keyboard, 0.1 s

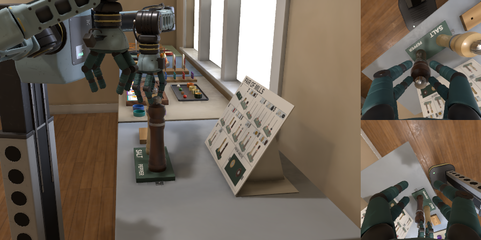R -160 200 873, 0 100 0, -95 0 32, 48, tips 18 -32 131, 19 32 131, -19 32 131, -19 -32 131. L -90 292 1125, 0 100 0, 46 0 89, 32, tips 19 24 131, 19 -24 131, -19 -24 131, -19 24 131. Base. Camera 542, 0 31 95, 100 -1 0

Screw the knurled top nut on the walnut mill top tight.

R> x1 L> d1
